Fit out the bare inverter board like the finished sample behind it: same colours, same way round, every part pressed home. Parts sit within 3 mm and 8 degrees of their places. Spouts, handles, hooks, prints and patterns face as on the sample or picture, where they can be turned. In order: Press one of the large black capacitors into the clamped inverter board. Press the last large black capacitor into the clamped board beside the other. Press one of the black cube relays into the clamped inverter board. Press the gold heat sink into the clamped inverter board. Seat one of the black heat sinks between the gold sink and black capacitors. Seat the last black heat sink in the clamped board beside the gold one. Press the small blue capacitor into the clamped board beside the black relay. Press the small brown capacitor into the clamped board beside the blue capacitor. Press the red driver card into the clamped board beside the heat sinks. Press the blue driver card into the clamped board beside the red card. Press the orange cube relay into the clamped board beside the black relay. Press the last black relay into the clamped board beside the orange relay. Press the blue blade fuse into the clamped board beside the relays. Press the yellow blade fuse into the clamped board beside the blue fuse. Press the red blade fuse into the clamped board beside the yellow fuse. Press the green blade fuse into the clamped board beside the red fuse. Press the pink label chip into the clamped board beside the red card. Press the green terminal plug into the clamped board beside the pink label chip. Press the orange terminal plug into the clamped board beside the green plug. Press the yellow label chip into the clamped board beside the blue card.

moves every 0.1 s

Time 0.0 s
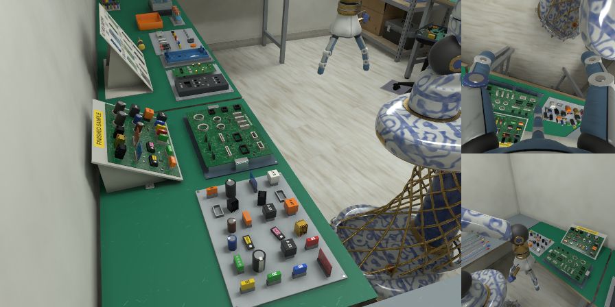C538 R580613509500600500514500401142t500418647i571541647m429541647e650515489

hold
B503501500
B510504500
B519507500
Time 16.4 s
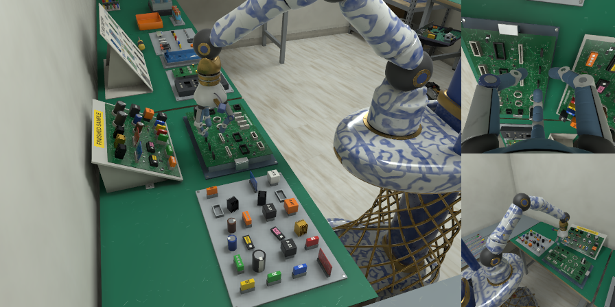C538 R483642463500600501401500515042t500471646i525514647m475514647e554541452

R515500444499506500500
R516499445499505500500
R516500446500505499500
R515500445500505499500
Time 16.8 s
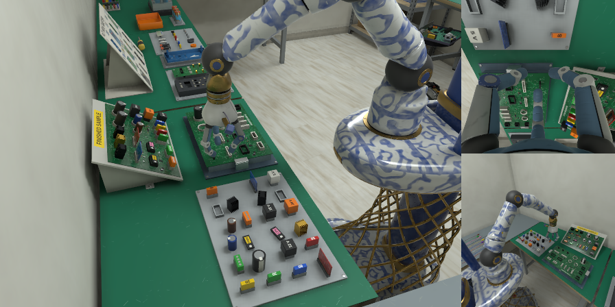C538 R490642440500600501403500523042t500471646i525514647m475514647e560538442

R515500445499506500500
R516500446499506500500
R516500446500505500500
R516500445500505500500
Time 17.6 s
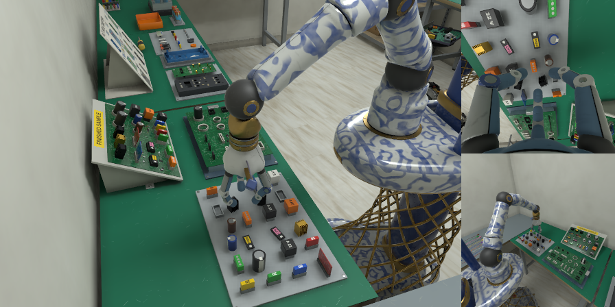C538 R504642393500600501408500539042t500471646i525514647m475514647e570542421

R515509447499505500500
R514515452499505500500
R512520459499504500500
R508521471499503500500
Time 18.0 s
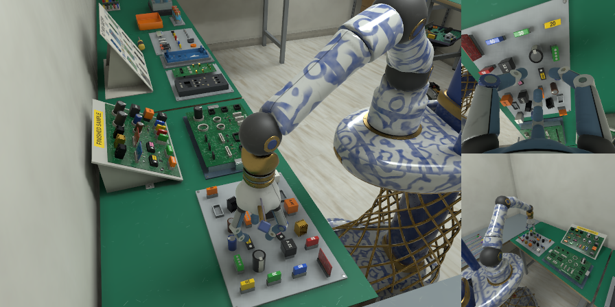C538 R510648373500600501411500545042t500471646i525514647m475514647e572550411

R505518483
R503512493
R501506498
R500502501500500500500
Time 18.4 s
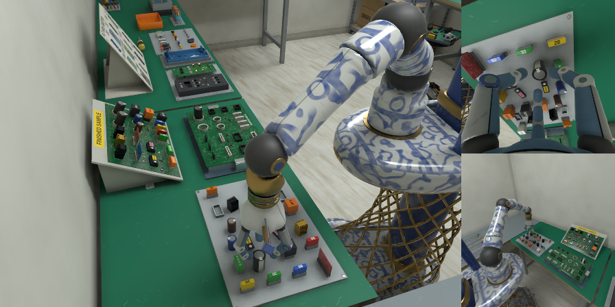C538 R512654368500600500412500547042t500471646i525514647m475514647e572554408

hold
hold
hold
R499504500
R498509500
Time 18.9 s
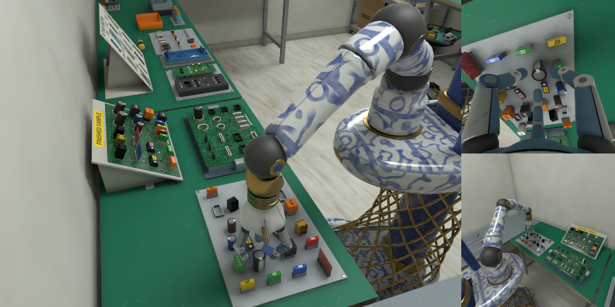C538 R512655368500600500412500547042t500471646i525514647m475514647e572554408

R499513500
R500513500t500502500i497498500m503498500
R500511500t500505500i495497500m505497500
R500508500i495497500m505497500
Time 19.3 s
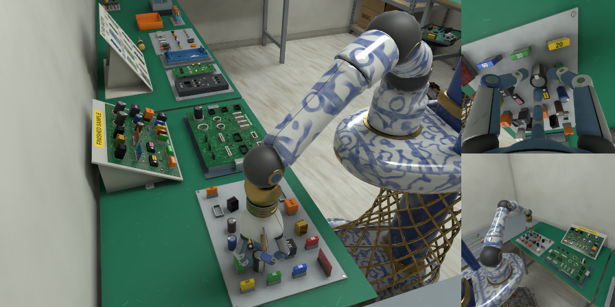C538 R511660368500600500412500547035t500474646i522512647m478512647e570557407

R500504500t500505500i495497499m505497499
Rt500505500i495497499m505497499
Rt500505500i495497500m505498500
Rt500501500i499499500m501500500
Rt500504498i494497497m506497497
Rt500507496i489494494m510494494
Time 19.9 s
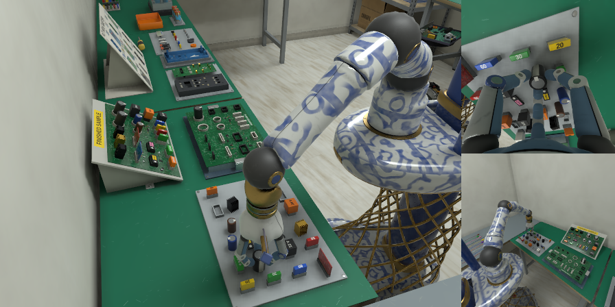C538 R511661368500600500412500547027t500478647i518510647m482511647e570558407

Rt500509495i487493493m512493493
Rt500509496m512493494
Ri489494495m511494495
R500495501
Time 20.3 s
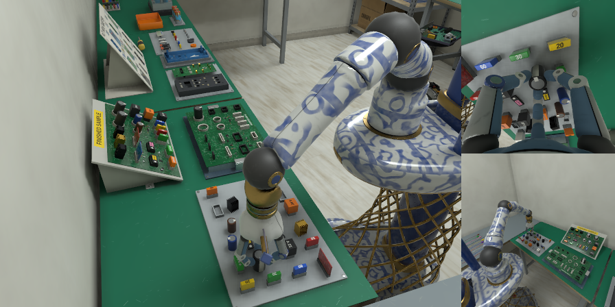C538 R511661368500600500412500547025t500479646i517510646m482510646e570558407

R500489502500499500500
R498477509500497500500
R495468518500494500500
R491469530500490500500
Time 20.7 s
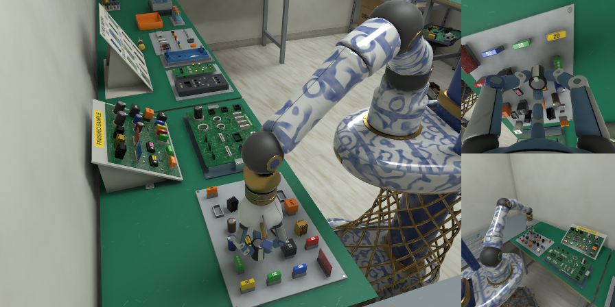C538 R510652372500600500410500543025t500479646i517510646m482510646e571552411

R488477541500486500500
R486487549500483500500
R485494554501482500500
R484499555501482500500
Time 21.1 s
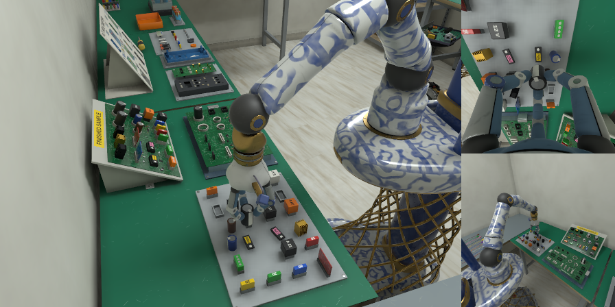C538 R505646392500600500402500521025t500479646i517510646m482510646e568543422

R484500555501481500500
R485500555500481500500e490493525
R485500555500481500500
R484499555501481500500
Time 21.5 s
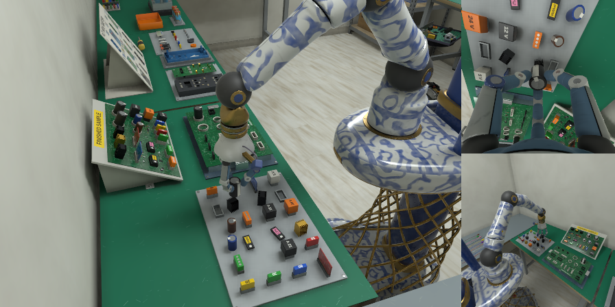C538 R498646415500600499400500493025t500479646i517510646m482510646e564540433

R484499556501481500500
R485499555501482500500
R485500555501482500500
R485500555500481500500
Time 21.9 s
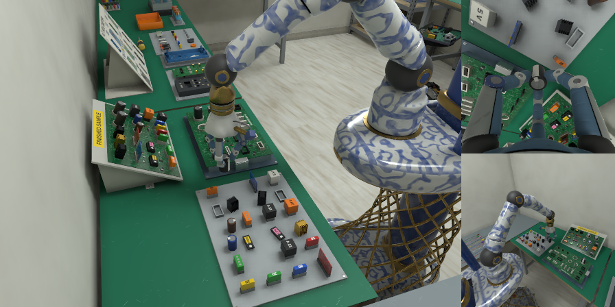C538 R491646438500600500406500466025t500479646i517510646m482510646e558539446

R484500555500481500500
R484499555501481500500
R485500555501481500500
R485500554500482500500
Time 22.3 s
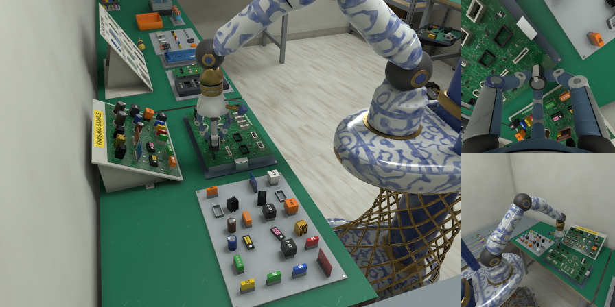C538 R484646461500600500419500441025t500479646i517510646m482510646e553541458

R485499555500482501500
R485500555500481501500
R485500554501481501500
R486502549501483500500
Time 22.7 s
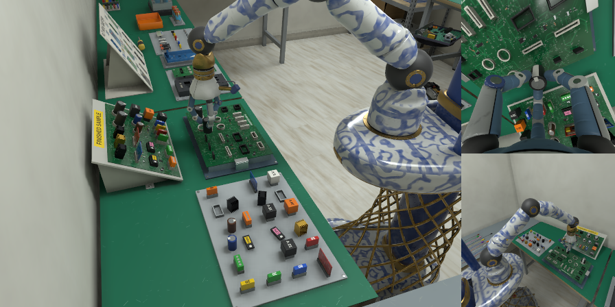C538 R477646485500600500438500422025t500479646i517510646m482510646e548546472

R488505543501486500500
R491510531500490501500
R495513519500494501500
R498510509
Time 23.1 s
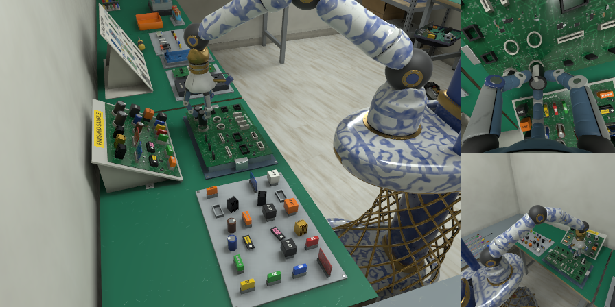C538 R473650498500600500451500413025t500479646i517510646m482510646e544553480

R499506503501499500500
hold
R500501499
hold
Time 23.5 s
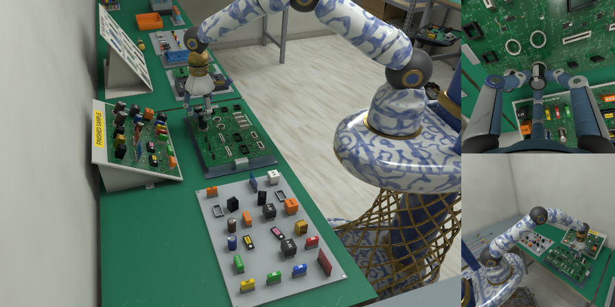C538 R473652499500600500452501412025t500479646i517510646m482510646e543554480

Ri489493494m511493495
hold
R500501499
R500503499501500499500
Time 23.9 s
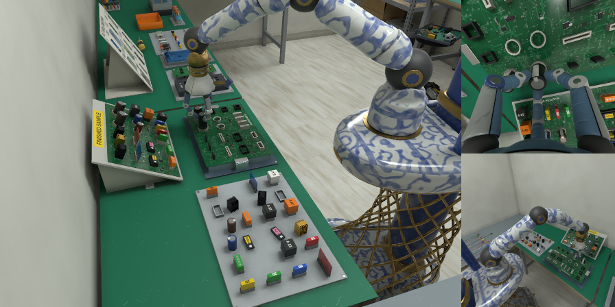C538 R473652499500600501452501412025t500479646i517510646m482510646e543554480

R500506499501500498500
R500507500
R500505500
hold
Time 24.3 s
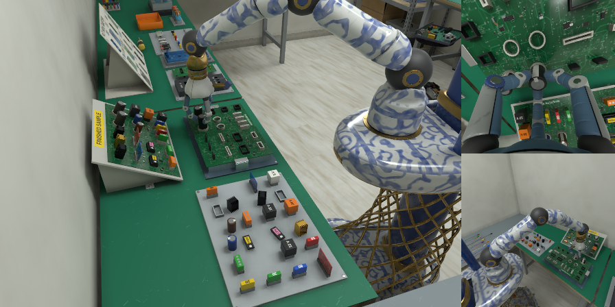C538 R473654499502600501452502412025t500479646i517510646m482510646e542556480

hold
R501499500
R500495500
R500493500
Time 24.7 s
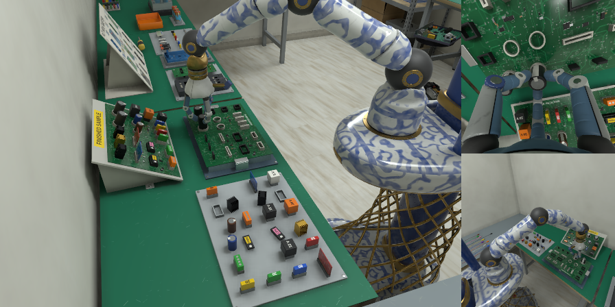C538 R473653499502600501452502412025t500479646i517510646m482509646e542556480

R500494500
hold
hold
hold
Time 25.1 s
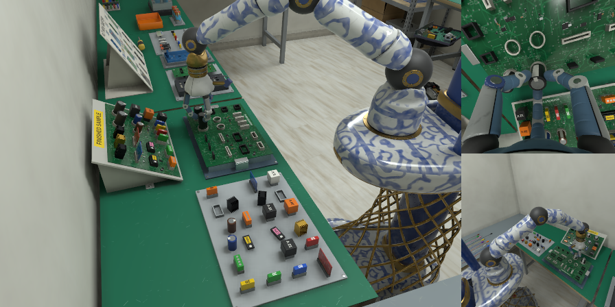C538 R473652499502600501452502412025t500479646i517510646m482509646e543555480

R499500500501500501500
R499501499501500502500e500498494
R500502499
R500502500
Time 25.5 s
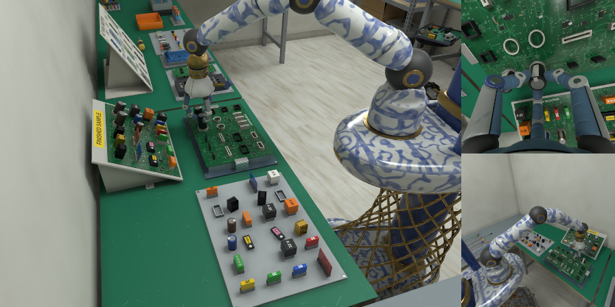C538 R472653498500600502452502412025t500479646i517510646m482509646e543554478

R500504501
R500506500
hold
R500501500
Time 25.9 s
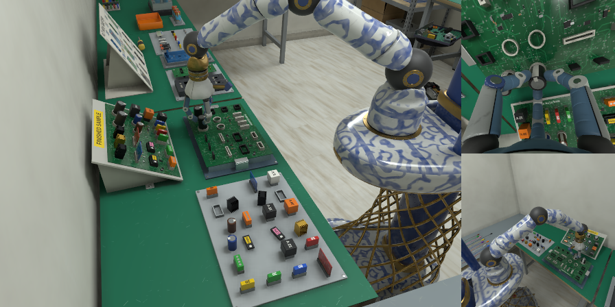C538 R472654499500600502452502412025t500479646i517510646m482509646e542555478

hold
hold
R500500500t500505499i495497498m506496498
R500501500t500499500i499500500m501500500
Ri501500500m499500500
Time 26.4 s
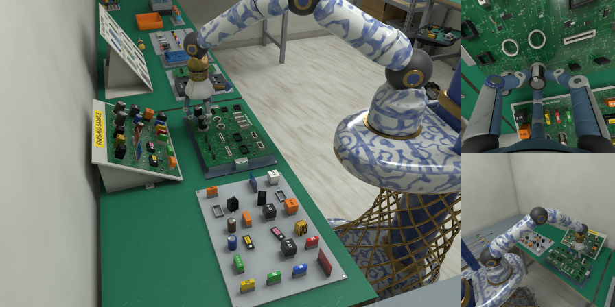C538 R472655499500600502452502412027t500478646i518510646m481510646e542555478

R500500500t500499500i501501500m499501500
R500493500t500498500i502501500m498501500
R500486500499500500500t500501500i499500500m500500499
R501484501498500500500t500499499i501500499m499501499
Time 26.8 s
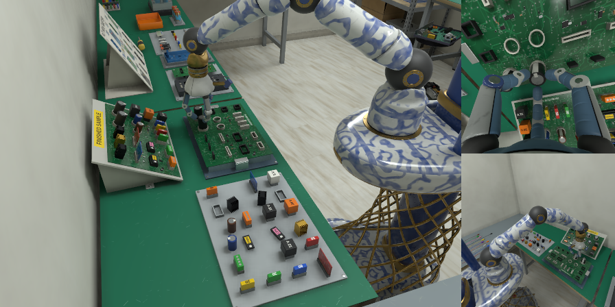C538 R472651498500600501452501412029t500477646i519511646m480510646e543554478

R501487502498500500500t500502500i498499500m503499500
Rt500504501i497499501m503499501
R500499500t500503501
Rt500505500i496498500m504498500
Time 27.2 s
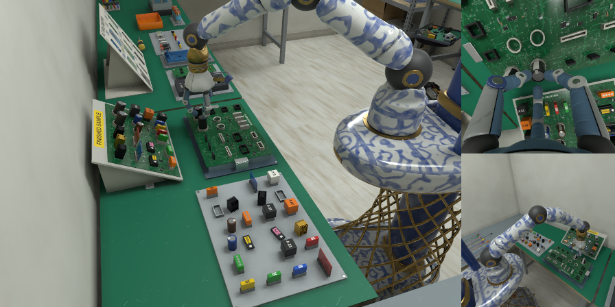C538 R473649499500600500452500412024t500480647i517510647m483510647e544553479

Rt500506500i495497500m505498500
Ri495497500m505498500
R500501500t500505500i496497500m504498500
Rt500506500i495497500m505497500
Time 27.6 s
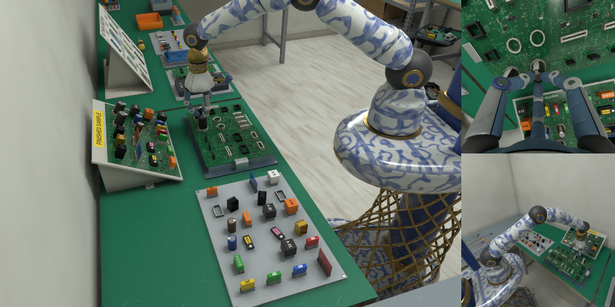C538 R473649499500600500452500412011t500486647i512506647m488507647e544553479

R500501500t500506500i495497500m505497500
Rt500506500i495497500m505497500
R501501500t500506500i495497500m505497500
R500504500i495498500m505497500
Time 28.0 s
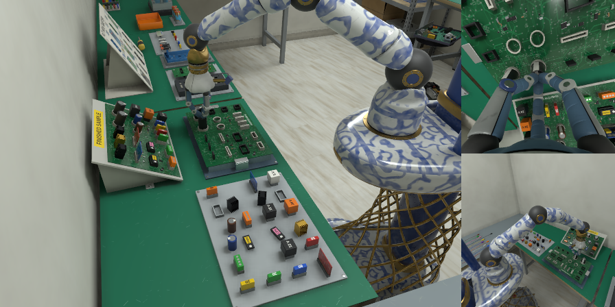C538 R473650499500600500452500412000t500493648i507504648m493505648e544553479

R500507500t500505498i494497497m506496497
R500511500t500507496i491495495m508495495
R500515500t500510495i488493493m511494493
Rt500512494i486492492m513492492
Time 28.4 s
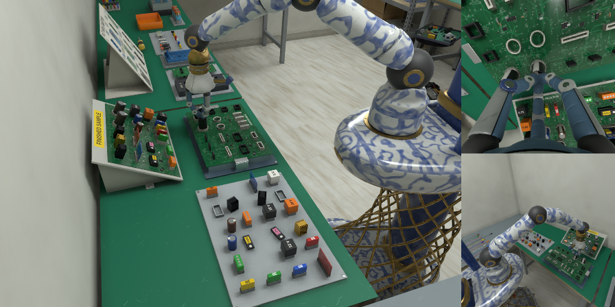C538 R473650499499600500452500412000t500494647i506504647m494504647e543553479

hold
hold
R499510500
R499504500t500510495
R500492499t500502497i494496495m505497495
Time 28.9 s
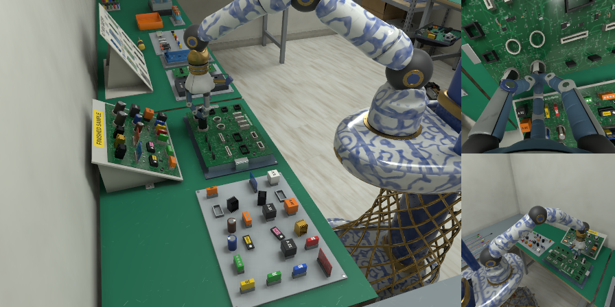C538 R473650499500600500452500412000t500494647i506504647m494504647e543554479

R502481496t500487499i509505499m491505499
R506477488500503500500t500480500i519511500m481510500
R510483479500505500500t500479501i519511501m481511501
R515492468500507500500
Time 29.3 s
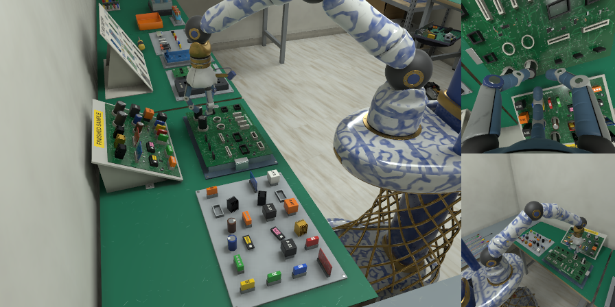C538 R476642492500600500447500415036t500473647i522513647m478513647e547548476

R520497460500509500500
R523499455500511500500
R523500453500511499500
R523500452499511499500
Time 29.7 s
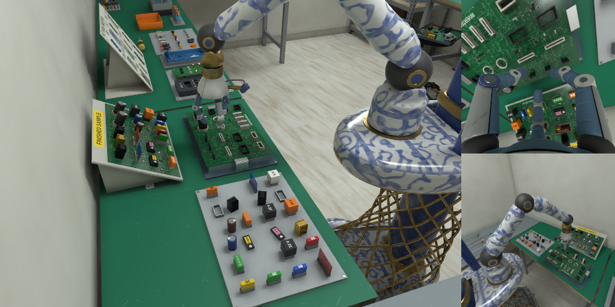C538 R486642473500600501435500424044t500470647i526515647m474515647e554539466

R523500452499511500500
R524500452500511500500
R524500452500511499500
R523500452499511499500
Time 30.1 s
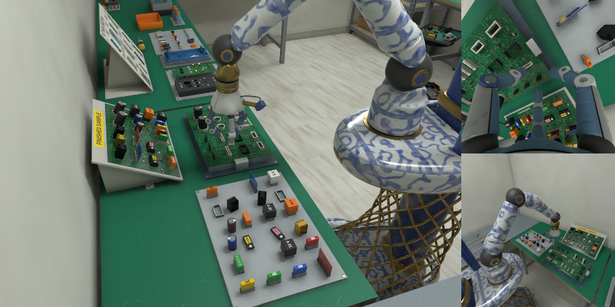C538 R496642453499600501423500436044t500470647i526515647m474515647e562534457

R523499452499511499500
R524499452500511499500
R524500452500512500500
R524502452499512500500
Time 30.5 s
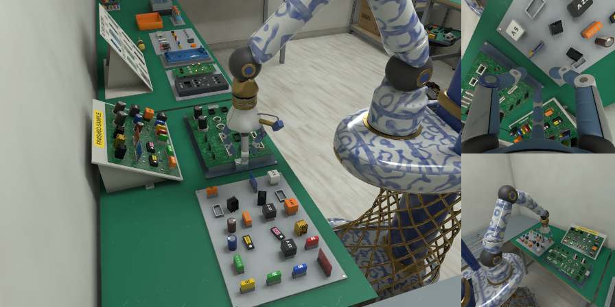C538 R506642433499600501413500450044t500470647i526515647m474515647e568530448

R523504453499511500500
R523509453499511499500
R522514454500511499500
R520520460500509500500e503508474
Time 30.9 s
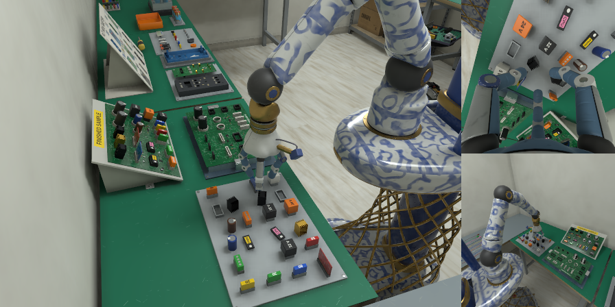C538 R516647413500600501407500464044t500470647i526515647m474515647e572531439

R517522467499507500500e501509476
R511520478499505500500
R506516488500503500500
R502510495
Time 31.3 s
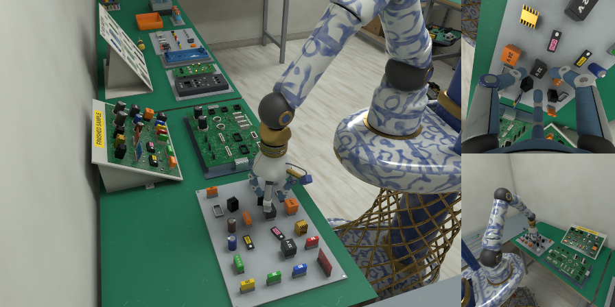C538 R520655405500600501404500471044t500470647i526515647m474515647e572535431

R501505499
R500502501499500500500
hold
hold
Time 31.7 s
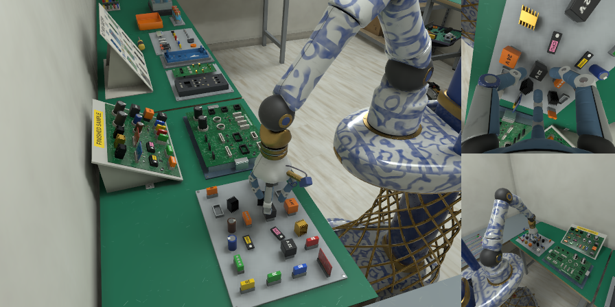C538 R520656405500600500404500471044t500470647i526515647m474515647e571535431

hold
R500504500
R500509499500499500500
R500513499
R500515500t500504500i497498500m503499500
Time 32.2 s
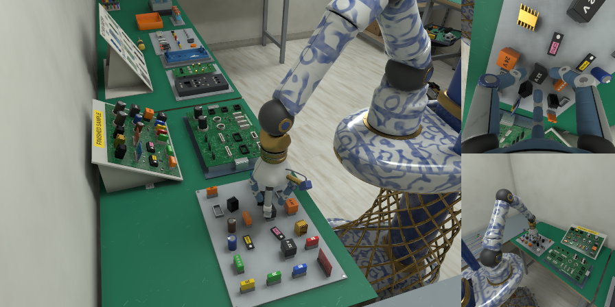C538 R520659405500600500405500470044t500470647i526515647m474515647e570537429

R500513500t500506500i495497500m505497500
R500509500t500506500i495497500
Rt500506500i495497500m505497500
Rt500506500i495497500m505497500
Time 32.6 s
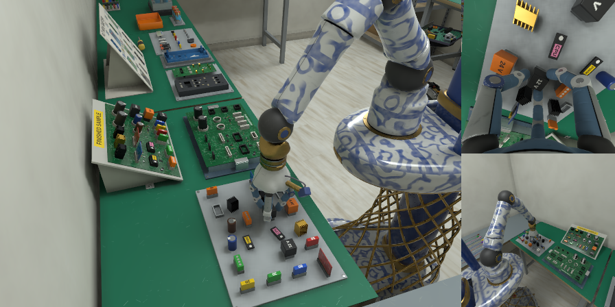C538 R520663405500600500405500470032t500477647i521512647m478512647e568539428

Rt500506500i497499500m501500500
Rt500502499i497498499m503499499
Rt500505497i492496496m507496496
Rt500506496i490494495m510494495
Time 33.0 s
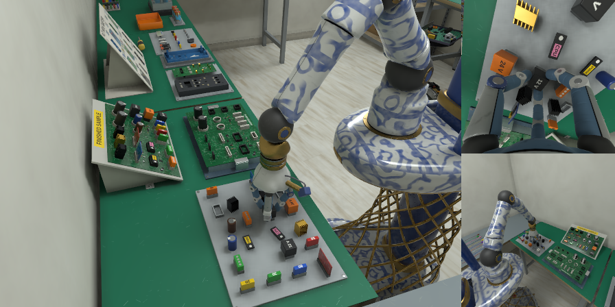C538 R520663405500600500405500470029t500479647i520511647m479512647e568539428

Rt500506497m509495496
hold
hold
R500496500i491496496
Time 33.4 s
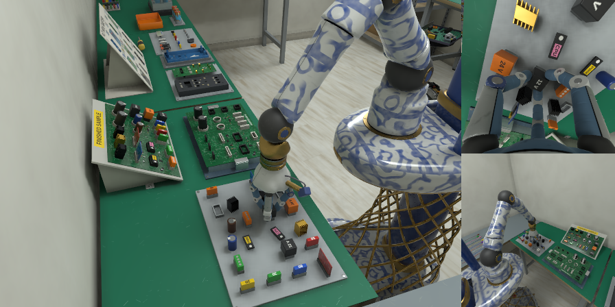C538 R520663405500600500405500470028t500480646i519511647m480511646e568539428

R500490501
R499479504
R497469509
R493467519
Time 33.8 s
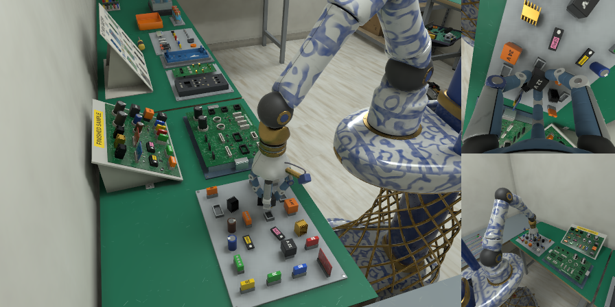C538 R519653408500600500405500470028t500480646i519511647m480511646e571535432

R490473530
R486484541
R484493548
R483499551
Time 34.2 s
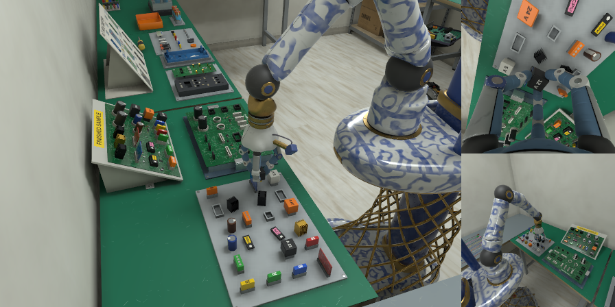C538 R513647425500600499405500470028t500480646i519511647m480511646e572531441

R482500552
R482500553
R483500553
R483500552
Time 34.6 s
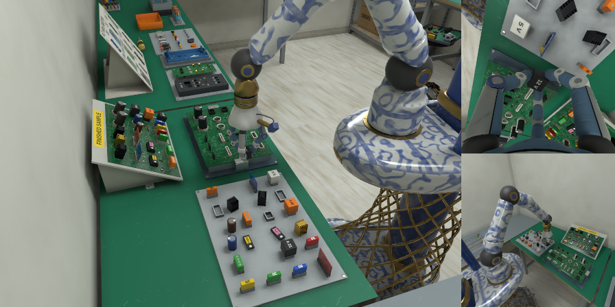C538 R505647447500600499405500470028t500480646i519511647m480511646e567531450

R483500552
R482500552501501501500
R482500553
R483500552
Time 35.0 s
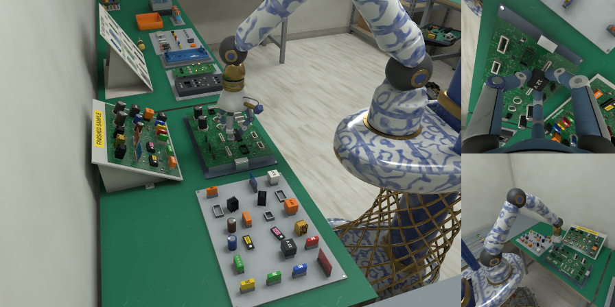C538 R498647470500600500404500471028t500480646i519511647m480511646e561534459

R483500552
R483500552
R483500553e485514521
R483500553
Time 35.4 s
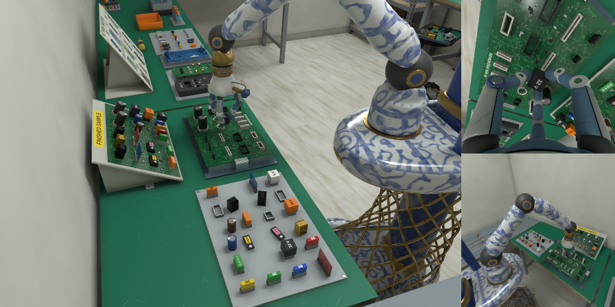C538 R490647492500600500404500471028t500480646i519511647m480511646e555539469

R483500552
R483500552500500501500m509497497
R483501551
R485503546
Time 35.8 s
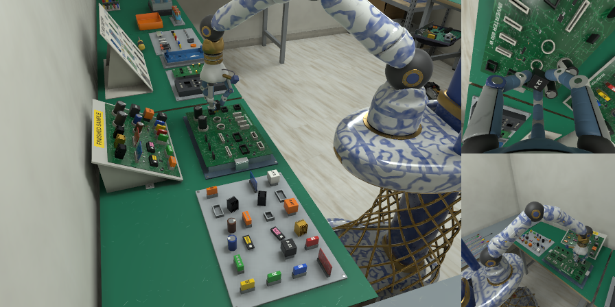C538 R482648513500600499404499470028t500480646i519511647m480512646e548547480

R487505539
R491509528
R494512517
R497510507
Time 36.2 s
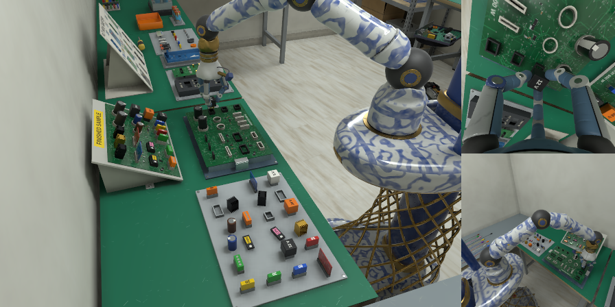C538 R479652524499600499404499470028t500480646i519511647m480512646e544556488

R499506502
hold
hold
hold
R500501499500500501500
